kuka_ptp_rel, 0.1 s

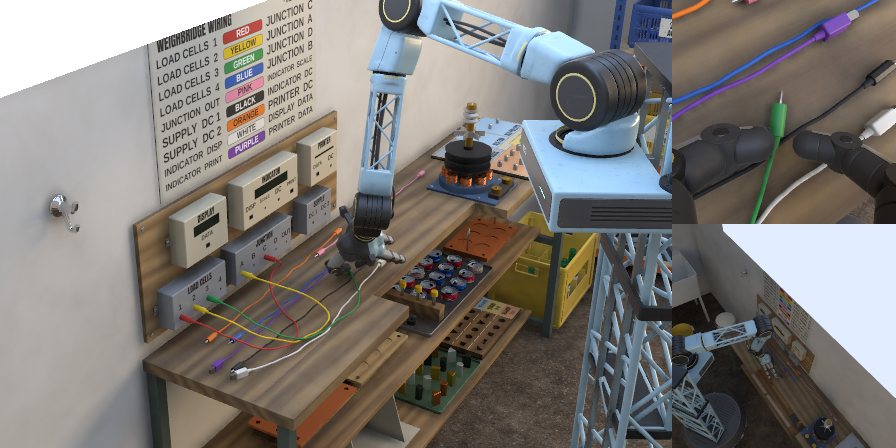R joints 50 79 19 111 41 -52 62, 514 -396 826, 15 -53 -83, -89 -44 13, 13, tips 0 -19 158, 30 123 159, 0 17 160, -30 125 157. Torso joints 798. Base. Camera 537 1766 2041, 1 -89 -45, -100 -1 1

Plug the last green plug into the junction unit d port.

PTP_REL {A1 -0.39, A2 0.47, A3 0.05, A4 -0.87, A5 1.37, A6 -0.10, A7 -0.19}
GRIP(12.1)
